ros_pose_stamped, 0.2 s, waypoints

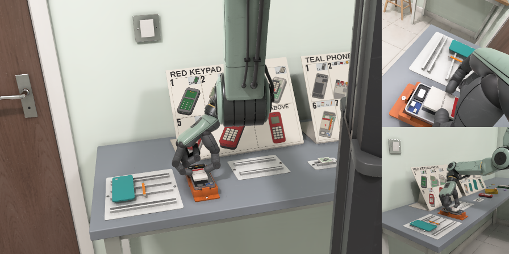R 267 -344 836, -13 22 -97, 91 41 -3, 19, tips 23 29 130, 23 80 131, 8 54 76, -14 52 67. Base. Camera 8 562 1350, 27 -89 -37, -96 -26 -6
pose: {position: {x: 0.2671, y: -0.3436, z: 0.8357}, orientation: {x: -0.541, y: -0.831, z: -0.059, w: 0.116}}
gripper: {position: 0.0187}
thumb: {thumb_x: 0.0226, thumb_y: 0.0295, thumb_z: 0.1296}
index: {index_x: 0.0229, index_y: 0.0805, index_z: 0.1307}
middle: {middle_x: 0.0083, middle_y: 0.0540, middle_z: 0.0761}
ring: {ring_x: -0.0138, ring_y: 0.0519, ring_z: 0.0674}
base: {forward: 0.0000, left: 0.0000, turn_left: 0.000}

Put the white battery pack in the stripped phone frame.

pose: {position: {x: 0.2679, y: -0.3430, z: 0.8311}, orientation: {x: -0.539, y: -0.832, z: -0.059, w: 0.118}}
gripper: {position: 0.0037}
thumb: {thumb_x: 0.0228, thumb_y: 0.0353, thumb_z: 0.1269}
index: {index_x: 0.0239, index_y: 0.0724, index_z: 0.1277}
middle: {middle_x: 0.0083, middle_y: 0.0533, middle_z: 0.0758}
ring: {ring_x: -0.0138, ring_y: 0.0520, ring_z: 0.0675}
base: {forward: 0.0001, left: 0.0000, turn_left: 0.000}
